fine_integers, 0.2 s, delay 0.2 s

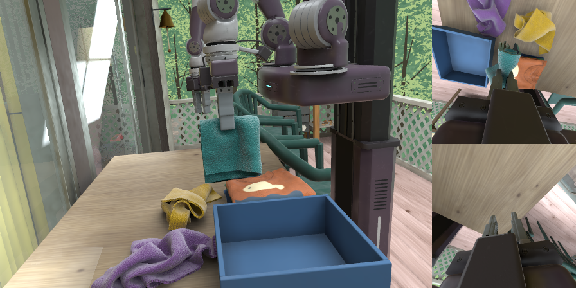R 329 -246 183, -1 0 -100, 71 -71 -1, 32. L 296 309 239, 0 5 -100, 0 -100 -5, 12. Base. Camera 358 971 373, -5 -96 -26, -99 8 -8
32898,-24567,18279,-28951,-11959,162,3232,29593,30917,23871,-30962,57,35,1236,0,0,0

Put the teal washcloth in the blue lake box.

32906,-24564,18282,-28953,-11959,166,3232,27426,36983,23806,-30942,53,120,723,-3,-11,1
